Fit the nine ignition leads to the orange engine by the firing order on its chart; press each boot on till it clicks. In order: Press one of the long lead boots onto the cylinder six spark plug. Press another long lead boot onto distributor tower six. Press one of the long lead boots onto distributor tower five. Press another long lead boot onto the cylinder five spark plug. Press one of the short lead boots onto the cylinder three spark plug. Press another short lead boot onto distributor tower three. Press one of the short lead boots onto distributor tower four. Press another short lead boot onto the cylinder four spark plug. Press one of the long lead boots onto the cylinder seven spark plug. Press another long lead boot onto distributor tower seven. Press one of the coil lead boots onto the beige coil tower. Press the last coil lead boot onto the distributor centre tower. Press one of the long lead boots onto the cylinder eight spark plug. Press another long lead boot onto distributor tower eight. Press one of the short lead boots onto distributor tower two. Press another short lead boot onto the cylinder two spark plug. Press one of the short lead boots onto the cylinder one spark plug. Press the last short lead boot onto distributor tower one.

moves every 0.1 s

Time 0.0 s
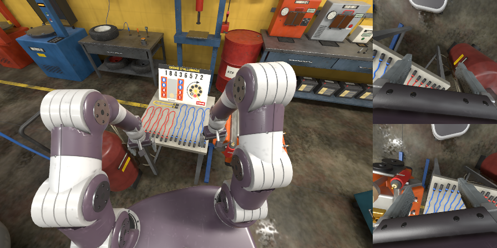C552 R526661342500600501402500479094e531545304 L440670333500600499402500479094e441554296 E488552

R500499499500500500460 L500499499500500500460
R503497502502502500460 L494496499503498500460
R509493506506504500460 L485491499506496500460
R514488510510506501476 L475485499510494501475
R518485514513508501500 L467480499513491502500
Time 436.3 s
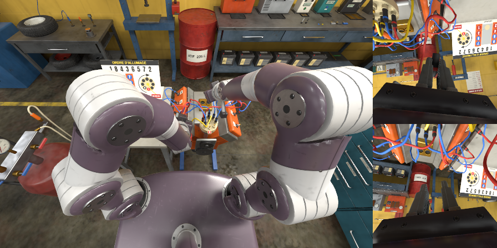C558 R523625370489575565408516465029e539538279 L486637345495556583404473512014e470542279 E500557

R547496495505515503500 L551508495506499500500e543519503
R537498496504512502500 L540509499505498499500
R528498497503509500500 L528506500504497498500
R522497498502507500500 L520504501503497498500
R519498497502507500500 L518505501503497499500
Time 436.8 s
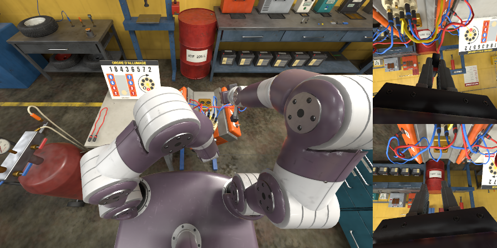C558 R542624368500570572402513488029e541538275 L507641344491548587404473505014e487551280 E500557

R520498497502507500500 L521506501503497498500
R531497495504510501500e504496499 L532509502505493496500
R541497494505514502500e506495501 L543513502506489494500
R547497493506515502500e507495503 L546515502506487492500e524520501
R548497493506516502500 L544516502505487490500e531540501
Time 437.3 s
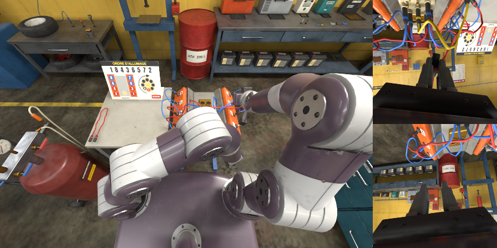C558 R559624366513564575401511508029e543537275 L525648345480543588403481487014e503565281 E500557

R547496493506516502500 L541522505505487490500e532543504
R547495493506516501500 L537529509504489490500
R547495492507516501500 L526536515502493492500
R548496492507516500500 L514542522502494495500
R547496492507516500500 L500541528502494496500
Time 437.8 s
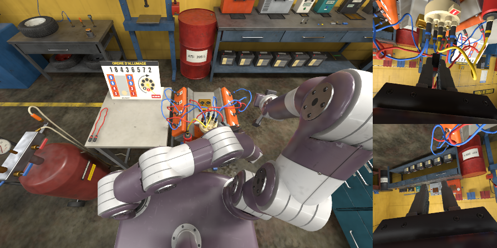C558 R585622362532556576407504536029e547538276 L542665352468541585406496466014e517590286 E500557

R545496492506515500500 L491537532501494497500
R537496494505512500500 L487528529501495497500
R527497495504509500500 L488518522501495497500
R514497496 L492508512
L496502504
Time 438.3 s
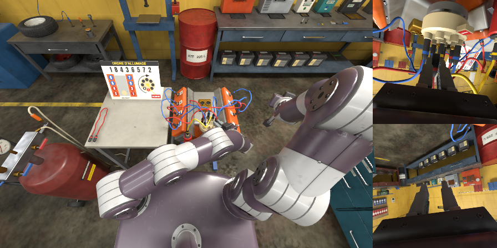C558 R602621359545551573415500552029e552539278 L537678364461542582410500457014e517605294 E500557

hold
hold
hold
hold
R498499499
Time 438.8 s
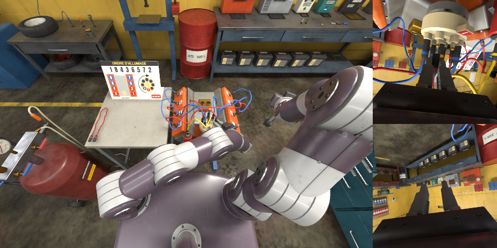C558 R602621359546550573415500553029e552539278 L537678365461542582410500457014e517605295 E500557

R496499499 L497499499
hold
hold
hold
L500503500
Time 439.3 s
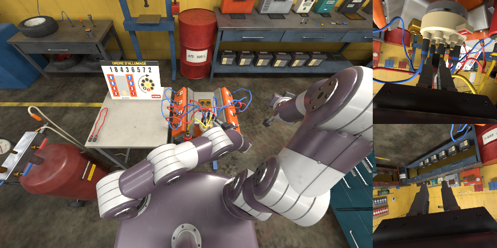C558 R602621359546550573415500553029e552539278 L537678365461542582410500457014e517605295 E500557

L500507501
L500508501501501500500
L499507500
L499506499500501500500
L499505499
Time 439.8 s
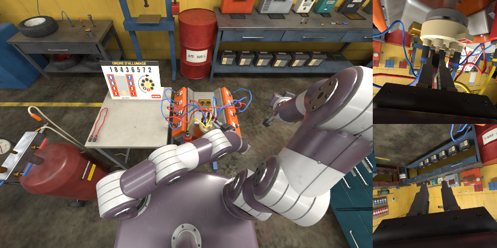C558 R602621359546551573415500553029e551539278 L537682365462541583409501458014e517609295 E500557

L499503499
hold
hold
L499505499
L499510499
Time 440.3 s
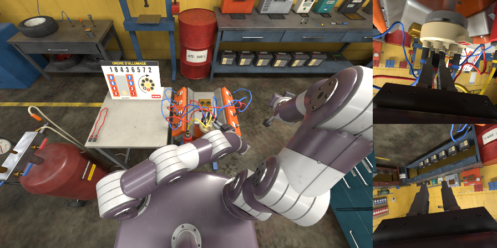C558 R602621359546550573415500553029e552539278 L537683366462541583409501458014e517610295 E500557

L499512499
L499513499
L499512499
R500500501 L499508499
L499503499
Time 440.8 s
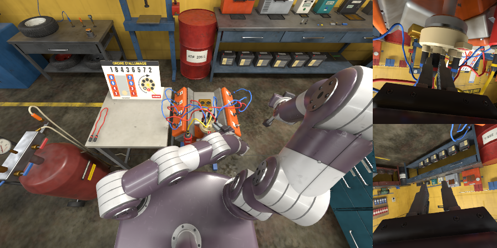C558 R602621360546550573415500553029e552539279 L538686366461539583409501458014e518614296 E500557

L499498499
L499497499
hold
hold
hold
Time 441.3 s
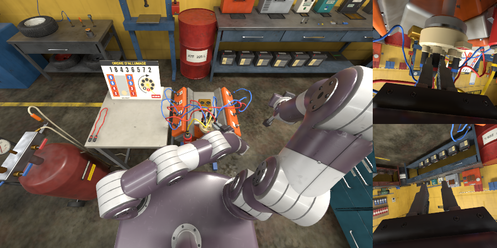C558 R602621359546551573415500553029e551539278 L537686365462542582409500458014e517611295 E500557

L499497499500500500514
hold
L499498498
hold
L499499498
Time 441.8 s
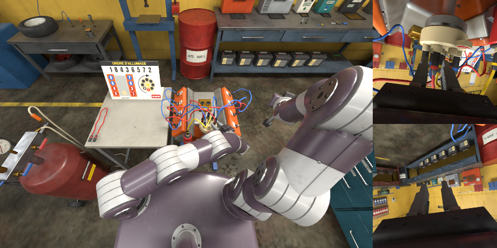C558 R602621359546550573415500553029e552539278 L537685366462542582409500458028e517611295 E500557

L502496491
L506491483
L510484476
L510476475
L507463480498503500500
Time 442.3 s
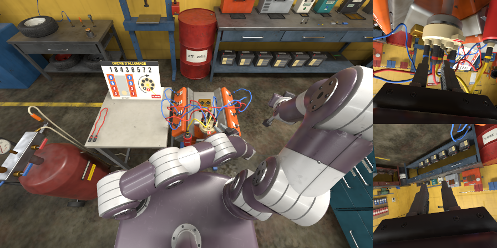C558 R602621359546550573415500553029e551539278 L541679357462542583409500458028e519605290 E500557

L504452488496506499500
L500446494495507499500
L496445498495507499500
L488446502495506499500
L479450506495505499500
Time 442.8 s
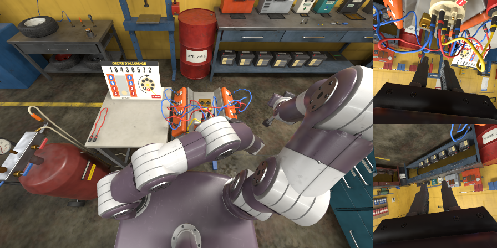C558 R602621360546550573415500553029e552539278 L541652354474549583404499471028e510576286 E500557

L468459512496502499500
L459468517496499499500
L453478521496498499500
L449486523497497499500
L448491524498496499500
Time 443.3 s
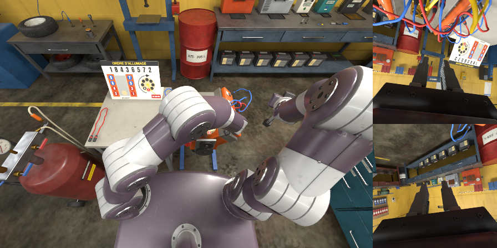C558 R602621360546550573415500553029e552539278 L520637363476555580404499471028e493557289 E500557

L448492523498496498500
L447492523498496498500
L447492522498496499500
L447493521499496499500
L446492520499497499500
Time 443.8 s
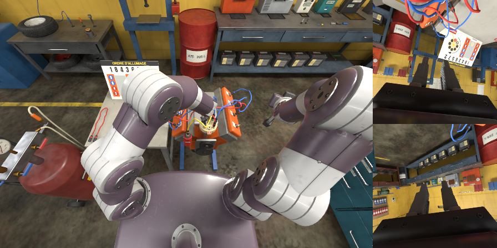C558 R602621360546550573415500553029e552539278 L493634376473559576406501466028e477550295 E500557

L445492516500497499500
L444492511500497499500
L443492505500497499500
L442492500501497500500
L442492494501497500500
